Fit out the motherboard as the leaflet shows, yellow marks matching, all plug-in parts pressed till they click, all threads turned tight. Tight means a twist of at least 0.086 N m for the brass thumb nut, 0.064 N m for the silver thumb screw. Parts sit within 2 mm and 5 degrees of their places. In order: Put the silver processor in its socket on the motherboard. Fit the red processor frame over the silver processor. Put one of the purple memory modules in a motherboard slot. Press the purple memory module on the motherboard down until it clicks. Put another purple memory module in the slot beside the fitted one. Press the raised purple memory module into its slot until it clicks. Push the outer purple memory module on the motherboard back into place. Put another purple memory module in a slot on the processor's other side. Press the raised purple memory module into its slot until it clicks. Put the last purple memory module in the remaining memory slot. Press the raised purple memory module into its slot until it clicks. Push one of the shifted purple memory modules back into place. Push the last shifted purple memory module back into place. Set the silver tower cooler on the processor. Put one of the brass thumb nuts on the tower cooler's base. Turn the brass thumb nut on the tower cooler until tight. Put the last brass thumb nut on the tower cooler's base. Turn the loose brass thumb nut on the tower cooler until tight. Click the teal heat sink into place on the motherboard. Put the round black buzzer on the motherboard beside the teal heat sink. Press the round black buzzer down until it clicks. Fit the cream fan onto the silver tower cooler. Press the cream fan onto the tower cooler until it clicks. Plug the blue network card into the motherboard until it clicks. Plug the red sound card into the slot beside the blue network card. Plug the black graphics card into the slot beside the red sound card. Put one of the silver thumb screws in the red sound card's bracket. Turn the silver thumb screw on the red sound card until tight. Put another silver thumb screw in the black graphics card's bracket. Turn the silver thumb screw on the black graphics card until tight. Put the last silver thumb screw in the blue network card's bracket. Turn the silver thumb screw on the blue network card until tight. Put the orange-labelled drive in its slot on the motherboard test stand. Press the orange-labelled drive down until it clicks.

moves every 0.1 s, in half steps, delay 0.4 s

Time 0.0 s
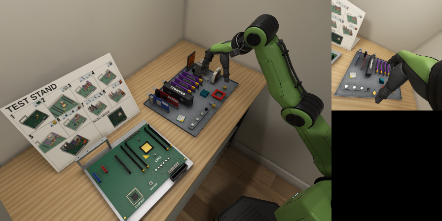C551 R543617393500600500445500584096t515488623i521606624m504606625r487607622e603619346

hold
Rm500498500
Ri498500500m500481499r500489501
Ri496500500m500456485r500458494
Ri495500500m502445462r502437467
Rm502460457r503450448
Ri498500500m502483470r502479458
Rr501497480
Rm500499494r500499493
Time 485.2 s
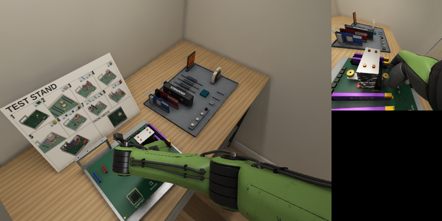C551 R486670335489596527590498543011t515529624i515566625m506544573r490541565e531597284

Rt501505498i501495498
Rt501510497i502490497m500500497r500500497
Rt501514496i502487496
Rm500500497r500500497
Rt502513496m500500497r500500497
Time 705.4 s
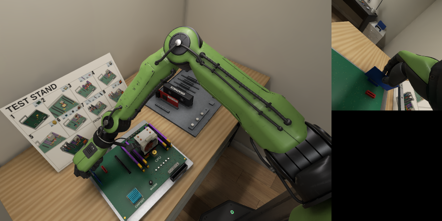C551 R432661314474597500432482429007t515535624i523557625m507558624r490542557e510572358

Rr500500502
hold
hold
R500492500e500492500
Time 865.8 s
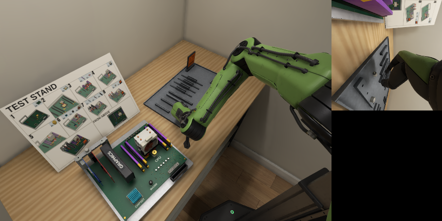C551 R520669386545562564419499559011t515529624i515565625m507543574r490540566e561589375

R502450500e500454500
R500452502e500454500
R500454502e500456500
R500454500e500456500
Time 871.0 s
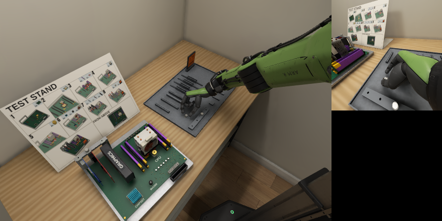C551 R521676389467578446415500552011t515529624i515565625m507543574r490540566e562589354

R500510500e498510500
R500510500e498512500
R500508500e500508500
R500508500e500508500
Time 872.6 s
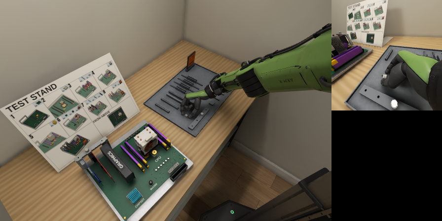C551 R521680389468578446414500552008t516531624i516564625m507543573r490540565e562593355

Rm500500502r500500502
hold
hold
hold
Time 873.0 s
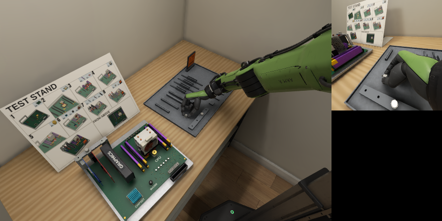C551 R521680389467578446414500552002t516535623i516560624m507543569r490540562e561594355

R500504498
hold
R500504500
hold
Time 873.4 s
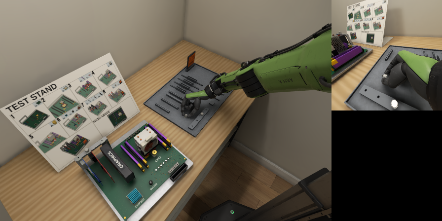C551 R521680389467578446414500552003t516534623i516561625m507543571r490540564e561594355

hold
R500504498
hold
Rt498499501i499502501m499500503r500500502
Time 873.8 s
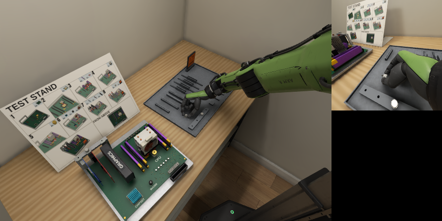C551 R521680389467578446414500552003t517534623i516561624m507543571r490540564e561594355

Rt499503499i500497499m500500501r500500501
Rt499506498i500494498m500500497r500500497
Rm500500497r500500497
Rt499506499i500494499m500500497r500500497
Rm500500497r500500497
Rm500500497
Rt499507498i501493498m500500497r500501497
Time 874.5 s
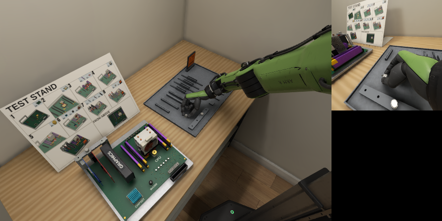C551 R521680389467578446414500552003t517534623i516560624m506543573r490540565e561594355

hold
Rm500500497r500501498
hold
R500502498m500501498r500501498
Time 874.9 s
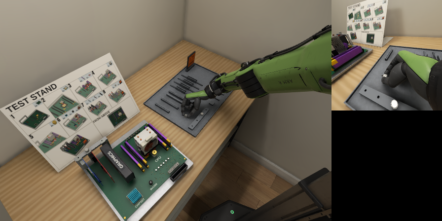C551 R521680389467578446414500552001t517535623i516559625m507544567r490540559e561594355

R500492498e502488500
R500480498e502476500
R500472498t500505499i501495499m500501499r500501500e502470500
R502480498t500501500i500498500m499500500r500500501e502480500
Rm500499502r500500502
Rm500499503r500499503
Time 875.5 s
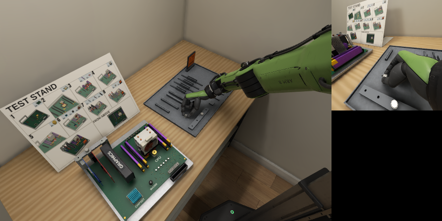C551 R521680389467578446414500552001t516535623i516559625m507544564r490542556e561593355

Rt501503500i501496499m500500503
Rm500500502r500499502
Rt501504499
R498494506504496496500t500504499i500496499m500500501
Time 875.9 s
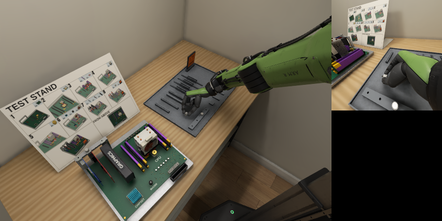C551 R521676389468578446414500552002t515535624i516560625m506544564r490543557e562589355

R495488520510488490500
R493484526515482487500
R495484524517480485500
R497484518519480483500
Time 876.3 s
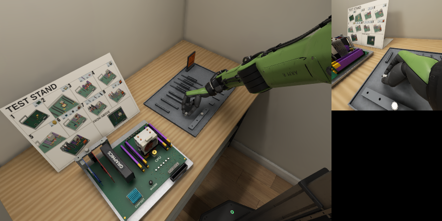C551 R521676389468578446414500552002t516535624i516560625m506544567r490541560e562589355

R499484512523480481500
R500486508523482479500
R502488506525484479500
R504490506525484481500
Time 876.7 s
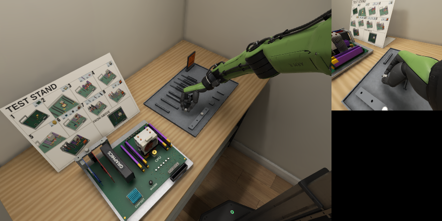C551 R520673394481585451409504542002t516535624i516560625m506544567r490541560e567580363

R506492504525486481500
R508494502527488481500t501505499i501494499
R508496502529488483500t501506498i501493498m500500499r500500499
R502498506531490485500t501507498i501492497r500501499
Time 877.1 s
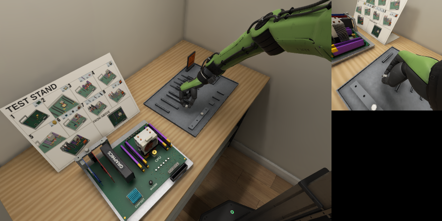C551 R521671397500594465406511531002t516535624i516560625m506544567r490541560e569567372

R496498510533494488500t500506499i501494498m500500498r500501498
R493496512535498490500t500507498i501494498
R493498512534502492500t500504499i500497499
R500498510532504494500m500500501r500499501
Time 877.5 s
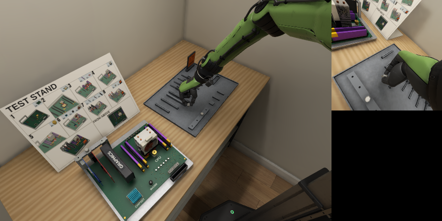C551 R523670398515598485405519524001t516536624i516559626m506544567r490541560e567557376

R508498506530506493500
R520498501528508493500m500500502r500499502
R530500493526510491500
R539500488526512491500
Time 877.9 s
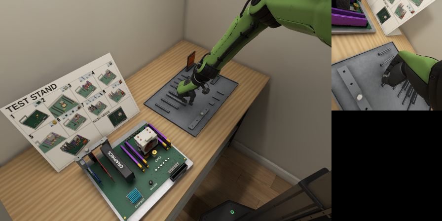C551 R522670402523597509406520528001t516536624i516559625m507544565r490542558e564553378

R543498486526516491500
R541498488524520493500i501495499
R532500492524524495500
R524504493524526497500
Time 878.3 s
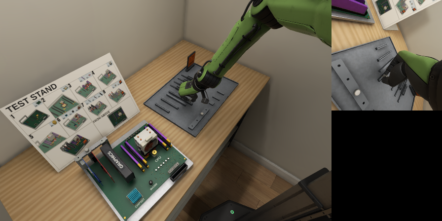C551 R526669403529591528409518537001t516536624i516560625m507544567r490541560e566554377

R520506495522528497500
R516508495520530497500
R514508495518530497500
R514510493518530495500
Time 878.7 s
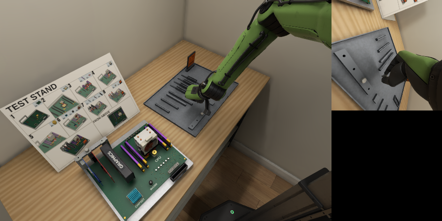C551 R535669401539584539416514552001t516536624i516560626m507544567r490541560e571559375

R514510491518532493500
R515510487516532493500
R513510483514532493500
R511508483510524494500
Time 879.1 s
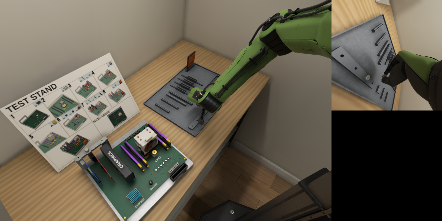C551 R539670400549577542430506571001t516536624i516560626m507544567r490541560e574570370

R504502490504512496500
hold
hold
R500500500500500500500
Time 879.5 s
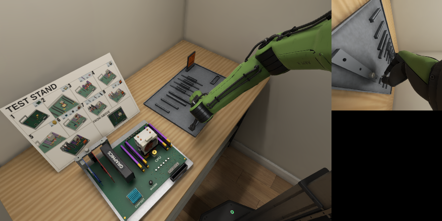C551 R542672397562569537448500586001t516536624i516560626m507544567r490541560e573581362

R500502500500500498500
R500508500498500496500
R500512500498502496500
R500512500498504498500
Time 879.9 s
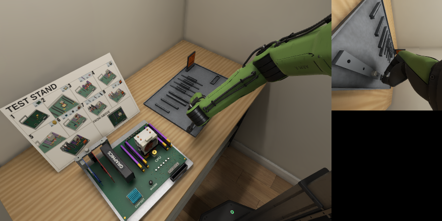C551 R543673396565567536453499588001t516536624i516560626m507544567r490541560e572583360

R500510500500504500500
hold
R500502500
hold
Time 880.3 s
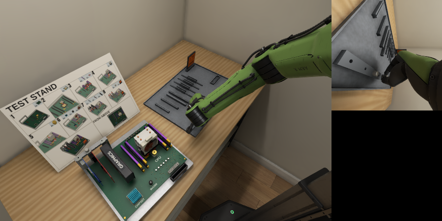C551 R543674396567566535454500589001t516536624i516560626m507544567r490541560e571585359

hold
hold
hold
R500504500
R500506500
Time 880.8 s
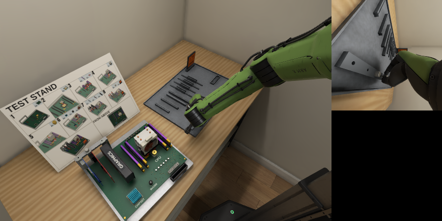C551 R543676396567566533455501589001t516536624i516560626m507544567r490541560e570586358

R500508498e500508500
R500506498
R502506500t501504499
R500504500
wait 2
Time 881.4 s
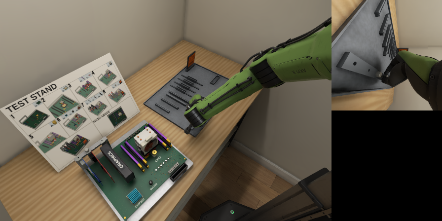C551 R543677396567566533455501589001t516536624i516560626m507544567r490541560e570587358

hold
Rt500502499i500497499
Rt500501500i500499500
Rt500499500i500501500
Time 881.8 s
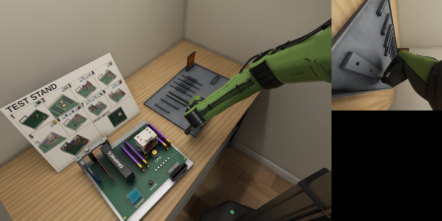C551 R543678396567566533455501589001t517536624i516560626m507544567r490541560e570588357

Rt500498500i500503500
Rt500496500i500504500
Rt500494500i499505500m500500501r500500501
Rt499494500i499505500m500499503r500499503
Rm500499504r500499504
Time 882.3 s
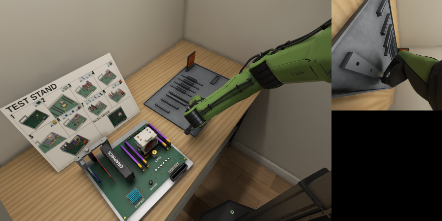C551 R543678396567566533455501589003t516535625i516560626m507544567r490541560e570588357

Ri500501500m500499504r500499504
Rm500500502r500500503
Rm500500502
hold
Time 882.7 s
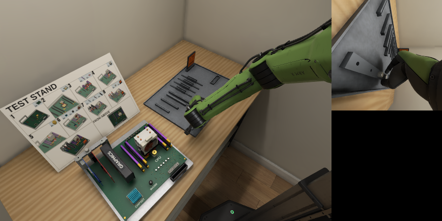C551 R543678396567566533455501589011t516529624i515566626m507544569r490541561e570588357

Rm499501502
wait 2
R500480502498486502500
R500462506496474502500
R502464508492466500500
R500480508486466497500
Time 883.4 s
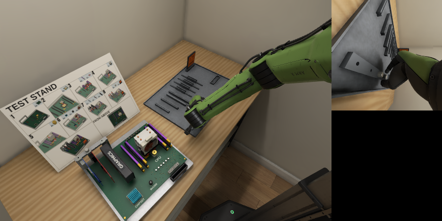C551 R543678396567566533455501589013t516527624i515567626m506544574r490540566e570588357

R498490508486466495500
R498494508484466493500
R500494508484466491500
R500494506484466493500
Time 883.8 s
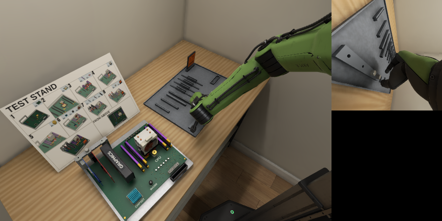C551 R543673397562568539445503583013t516527624i515567626m506544574r490540566e574579364

R498494506484468493500
R494496508484468491500
R485498511484466491500
R477498519486466491500
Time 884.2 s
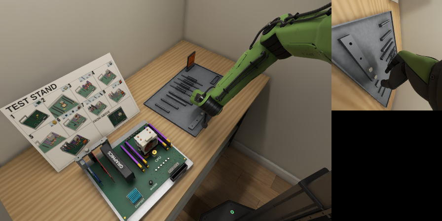C551 R542670399555570546426514566013t516527624i515567626m506544574r490540566e576570370

R464498530486466493500
R454498540486466495500
R450498542486466497500
R454496540486470499500
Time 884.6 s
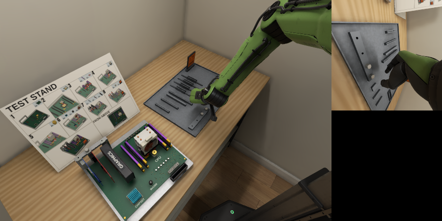C551 R541669401547572551414526544013t516527624i515567626m506544574r490540566e573561375

R462496534484472499500
R473496527482474499500
R481498519478476501500
R489498512476478501500
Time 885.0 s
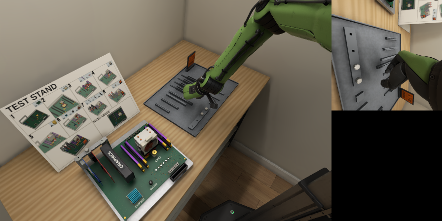C551 R531669409535576554407533514013t516527624i515567626m506544574r490540566e567557377

R498498502476478501500
R506498492474478501500
R517498485472480501500
R527498477470480501500
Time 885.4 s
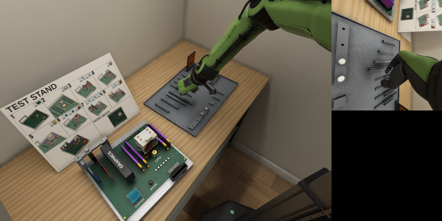C551 R525669415525583549406533491013t516527624i515567626m506544574r490540566e564555378

R540500468468480502500
R550502458468482504500
R562506451468484508500
R569508449467486510500
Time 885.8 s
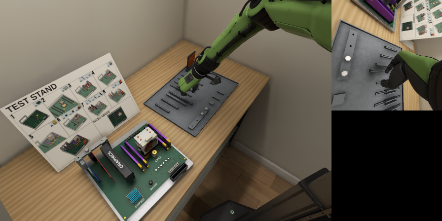C551 R525668413517592536409529470013t516527624i515567626m506544574r490540566e564555378

R560514457471498515500
R544522466477508517500
R523518481487508511500
R508506492
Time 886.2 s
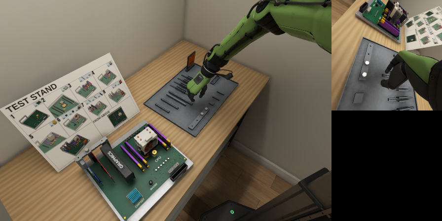C551 R533669406511598519413519454013t516527624i515567626m506544574r490540566e570558376

R500500498
hold
R500500500
R500506502500504500500
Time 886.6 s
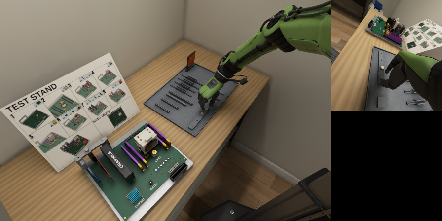C551 R545673397500600500412500452013t516527624i515567626m506544574r490540566e578567372

R498512502500510500500
R498516500500512500500
R498516500500512498500
R500512500500510498500
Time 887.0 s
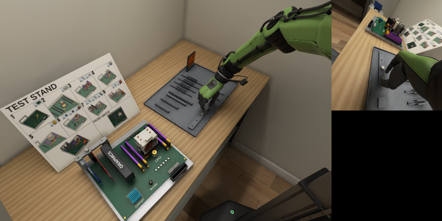C551 R545673397500600500412500452013t516527624i515567626m506544574r490540566e578567372

R500510500500506500500
hold
R500504500500502500500
hold
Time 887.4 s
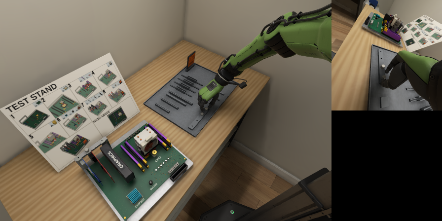C551 R544676397500600500409500460013t516527624i515567626m506544574r490540566e578570370

hold
Ri499501500
hold
Rt500504500i500496500
